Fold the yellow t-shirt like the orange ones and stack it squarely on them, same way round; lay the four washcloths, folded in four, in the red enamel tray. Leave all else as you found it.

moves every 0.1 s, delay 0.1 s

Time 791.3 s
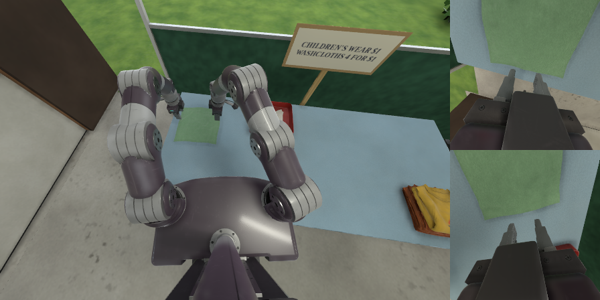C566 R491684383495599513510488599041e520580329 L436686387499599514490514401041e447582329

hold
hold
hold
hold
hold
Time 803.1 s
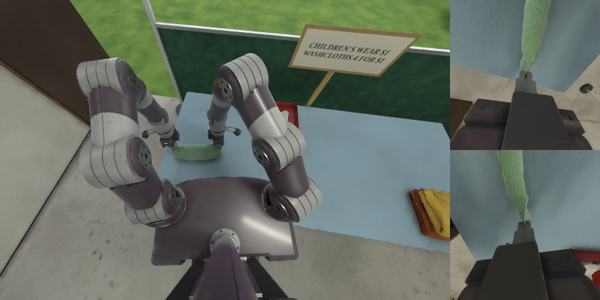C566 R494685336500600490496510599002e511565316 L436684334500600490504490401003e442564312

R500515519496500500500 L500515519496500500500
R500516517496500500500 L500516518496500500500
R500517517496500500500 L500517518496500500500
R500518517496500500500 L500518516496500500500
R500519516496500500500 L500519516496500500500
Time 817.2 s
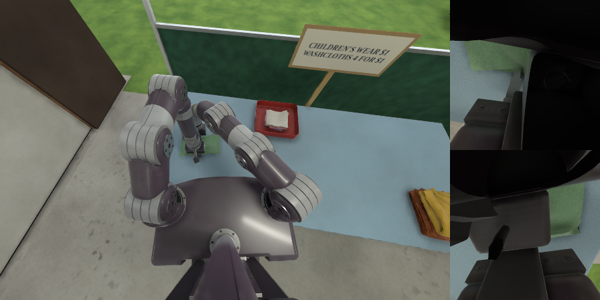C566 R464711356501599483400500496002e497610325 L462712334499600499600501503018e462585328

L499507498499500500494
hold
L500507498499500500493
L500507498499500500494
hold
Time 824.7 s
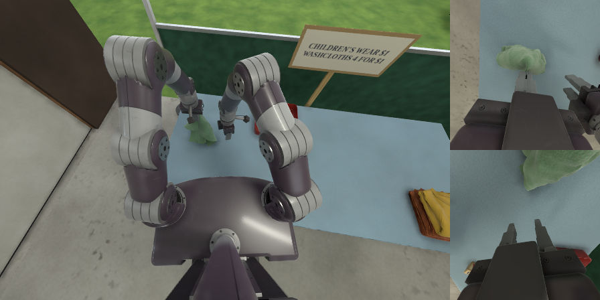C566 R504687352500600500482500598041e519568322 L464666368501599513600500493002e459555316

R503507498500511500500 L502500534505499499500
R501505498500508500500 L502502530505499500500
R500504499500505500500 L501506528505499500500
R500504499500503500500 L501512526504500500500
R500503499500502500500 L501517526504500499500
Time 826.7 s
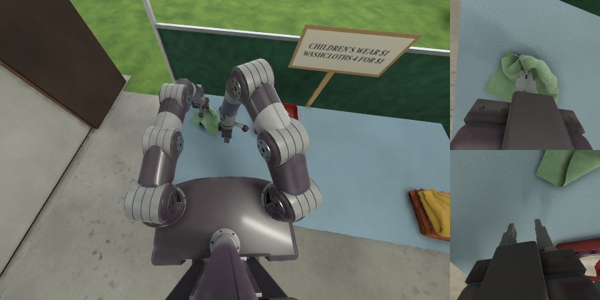C566 R505693352501600500514499599041e518573324 L466702409502595530600499494002e461602338

hold
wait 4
R500500500 L500499498500500500510
R500501500500501501500 L500499498500500500522
R499501501500502501500 L500498499
R499501501500502500500 L500498499500500500510
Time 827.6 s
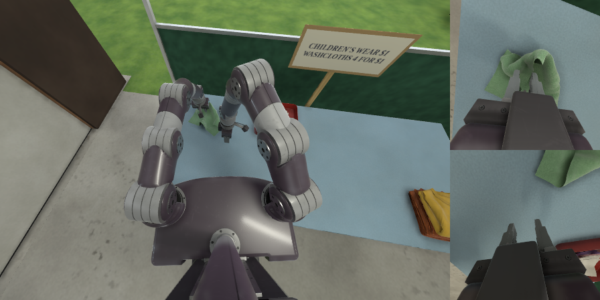C566 R505693352500600500514500599041e518573324 L466702408503595530600499494024e461602338

R499501501500502500500 L500498499
R498501502500502500500 L500498498500502500500
R497501503500504500500 L499495497499505502500
R496501504500505500500 L498493496499508503504
R496502506500505500500 L497491495498510503500
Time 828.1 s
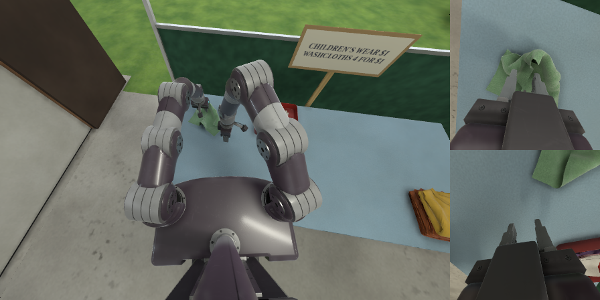C566 R504694353500600500519500598041e517574325 L466700408503595530600500491034e460600338

R495502508501505500500 L496490494498511503500
R494502509501506500500 L496489493498511503500
R493502508500506500500 L495490492498510504504
R493502508500505500500 L494492493498510504500
R494503508500505500500 L494494494498511503500
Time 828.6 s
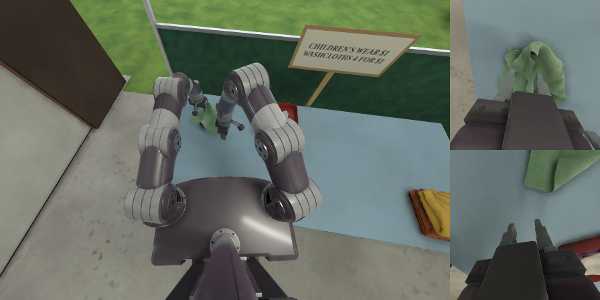C566 R501695358500600500529499596041e516577326 L464695405502596526596506472042e459594337

R494503507500505500500 L494497494498514503500
R495503506500505500500 L494499495498516504500
R495502506501504501500 L494500495498518504500
R495502506501504501500 L494500495499519504500
R495502506500505500500 L493501495499519504500
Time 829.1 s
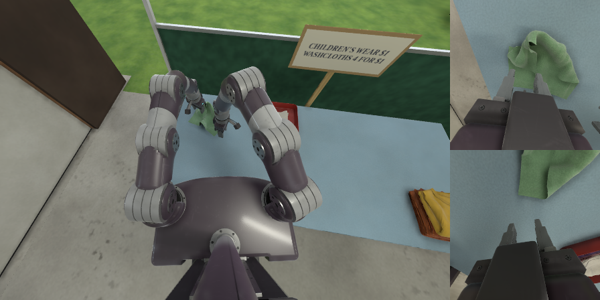C566 R498697362500600500537500593041e515581327 L461694402502597522584510447042e457592337

R495503505500505500500 L492502495498519505500
R495503505500504500500 L492502496498519504500
R495503505500504500500 L492502496498519504500
R495502505501505500500 L492502496499519504500
R496503504501505500500 L492502496499519504500
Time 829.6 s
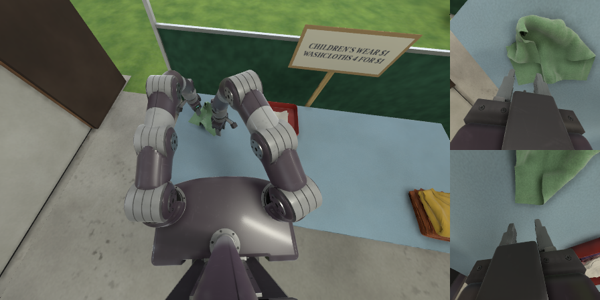C566 R495698365501600500545500589041e513584329 L456695400502598518559514421042e455593337

R496503505500504500500 L492502497498519504500
R496503504500504501500 L492503497498519504500
R496503504500505501500 L493503497499519504500
R496503503500505500500 L494503497499519504500
R496503503501504500500 L495503498498517504500
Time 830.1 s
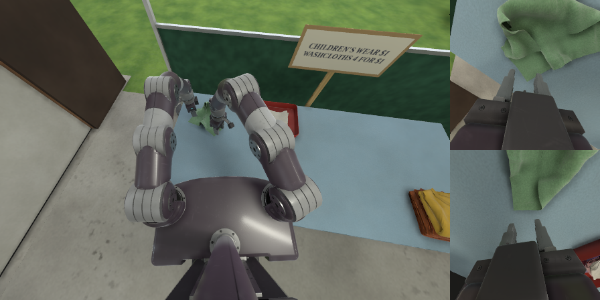C566 R492700368500600500553500585041e512588329 L452696399501599515526514405042e453594337

R496504503501504500500 L496504498498515503500
R496503503500503500500 L496505498498514502500
R497503502500503500500 L496505498498513501500
R497504502500503500500 L496506498498513501500
R497504502500503500500 L496506498498512501500
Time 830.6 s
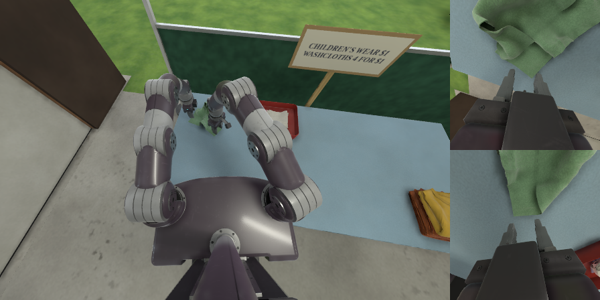C566 R490701370501600500559499581041e511591330 L450698398500599511498511401042e451598338

R497504502500503500500 L496506499499512501500
R497504502500503501500 L497508498499513502500
R497504502501503501500 L498508499498513502500
R497504501501503500500 L498508498498512501500
R497504501500503500500 L497508499498512501500
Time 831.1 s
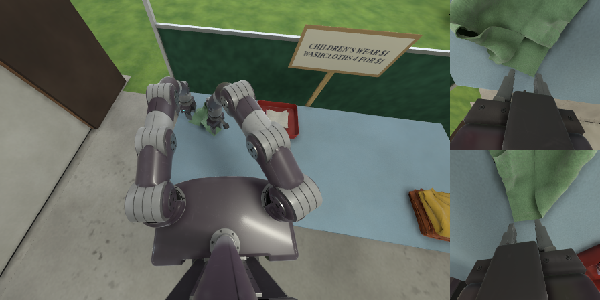C566 R489704371500600501563500578041e511594331 L448702398500600508474507404042e450603339

R497504501500503500500 L498508499498512501500
L499505499499507501500
R500501499 L500502499
hold
hold
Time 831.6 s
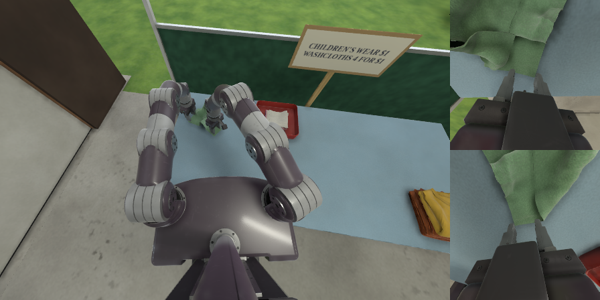C566 R487705372500600501566499575041e510596331 L447706398500600505460504409042e450607339

R499506501500501500500 L503506500499500500500
R498512502500503500500 L504511500497500500500
R498515501500504500500 L504514500496499500500
R499513500500503500500 L503512500497498500500
R499511500 L502510499
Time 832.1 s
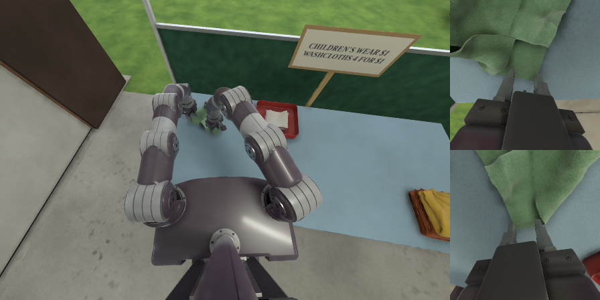C566 R487709373501600500569499573041e509601331 L448709398500600501460501408042e451614339

R500509500 L500508499
R500508500 L500507499
R501507499 L500507499
R501506499500501500497 L500506499500500500497
R501506499500501500496
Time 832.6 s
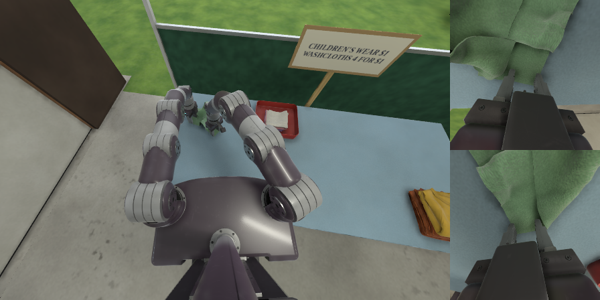C565 R486713374500600500569499572041e509605332 L448713399500600500461500408042e451621339

hold
R501506499500500500503
hold
hold
R501506499500500500497 L500506499500500500497
hold
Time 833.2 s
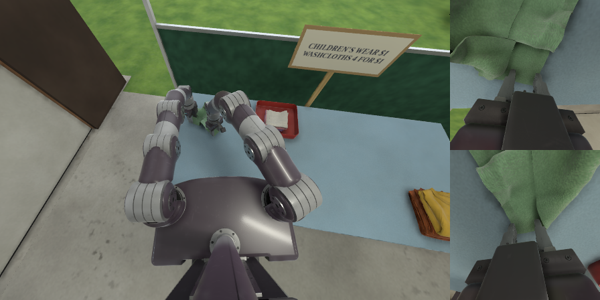C565 R486713374500600500570500572039e509605333 L448713399500600500461500408040e451621340

hold
hold
hold
hold
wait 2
R501506499500500499497 L500506498499500500495
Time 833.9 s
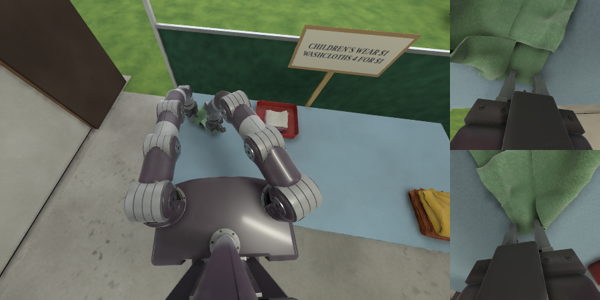C565 R486713374500600500570500572035e509605333 L448713399500600500461500408037e451621340

hold
hold
hold
R501506499500500500495 L500506498500500500496
hold
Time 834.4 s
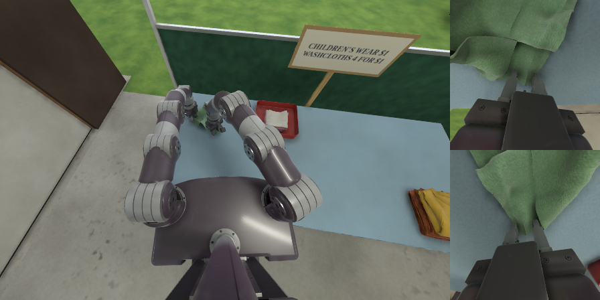C565 R486713374500600500570500572028e509605332 L448713399500600500461500408029e451621339

hold
hold
R501506498501500500497 L500506498499500500496
hold
hold
hold
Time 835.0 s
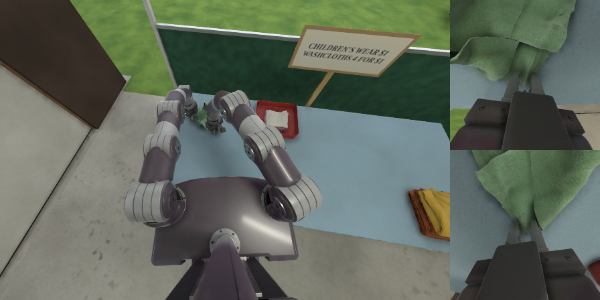C565 R486713374500600501570499572025e509605332 L448713399500600500461500408025e451622339

R501506498499500500495 L500506497500500500496
hold
hold
hold
R502506499500500499497 L500506498499500500496
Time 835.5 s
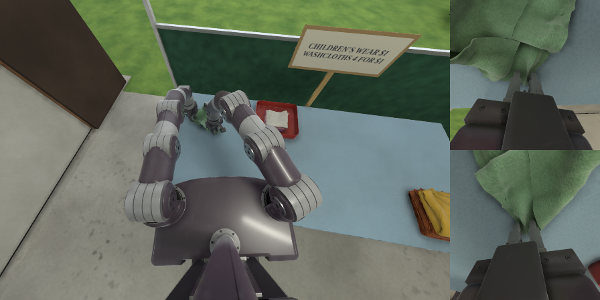C565 R486713373500600500570500572020e509605332 L448713399500600501461500408021e451621339

hold
R501506498500500500500
hold
R501506498500500500495 L500506498500500500496
hold
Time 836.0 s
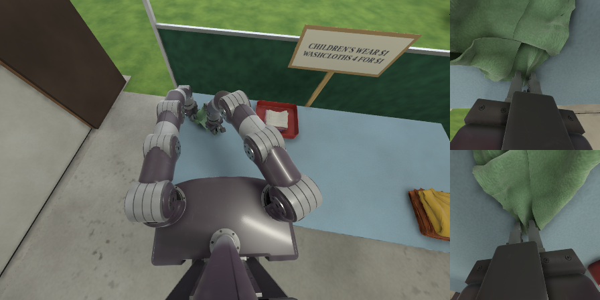C565 R486713374500600501570500572017e509605332 L448713399500600500461500408017e451621339

hold
hold
R502506498500500500494 L500506497499500500493
R502506498500500500494 L500506497499500500493
hold
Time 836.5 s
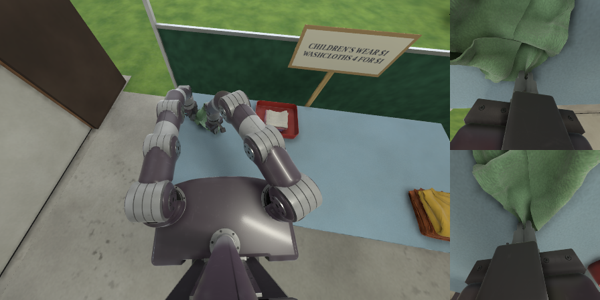C565 R486713374500600501570499572004e509605332 L448713399500600500461500408005e451621340

hold
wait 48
R502500498499499499500 L500500497501500500500
R502494498499498499500 L500494496501499500500
R501487498500497500495 L499488495502499500495
R501483497501497500500 L499483494502499500500
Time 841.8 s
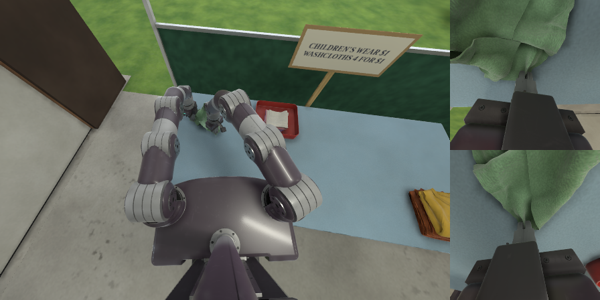C566 R487712372501600500568500573003e509603331 L448711397500600501462501408003e451616339

R502481496501495500500 L498480492502498500500
R502480497501492500500 L497480491501497500500
R503477497501489500500 L494477489500496500500
R504476496501488500500 L492476487500496500500
R505475494501488500500 L491474484500496500500
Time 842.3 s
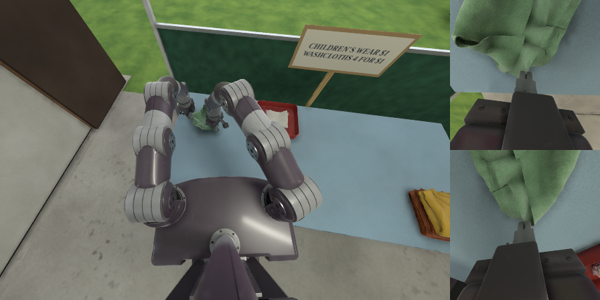C566 R488701371500600502558498582003e510592330 L446700393500600504466504406002e450600338

R505474494501488500500 L491474482500496500500
R505474493501488500500 L491474480500496500500
R504475492501489500500 L493475479500496500500
R504476491500490500500 L495474479500495500500
R503475490500490499500 L496474478500494499500
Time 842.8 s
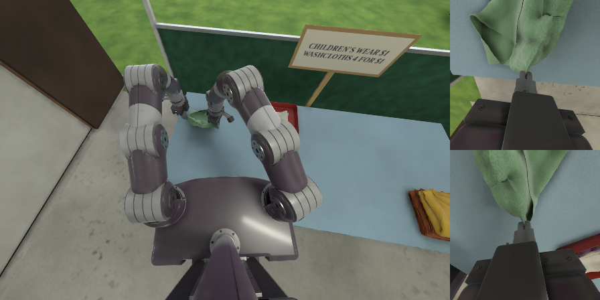C566 R490687368499600504539497592003e513579326 L442687384499600506473505404002e447581333

R503475489500490499500 L496474476499494499500
R503475487501490499500 L496474474499494500500
R503475485501490500500 L496474473499494500500
R503475484500491500500 L496475472499494500500
R502477484500491499500 L496477472499494500500
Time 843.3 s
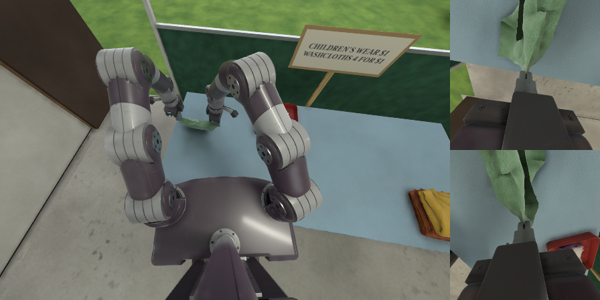C566 R491673362498600505521495598002e515566319 L439673371500600506484506401002e446565323

R502479483500490499500 L495478472499493500500
R502481482500490500500 L495480473499494499500
R502483482500492500500 L496482473499494499500
R502486482499494499500 L497485473499495500500
R502487481499496499500 L498486473499497500500
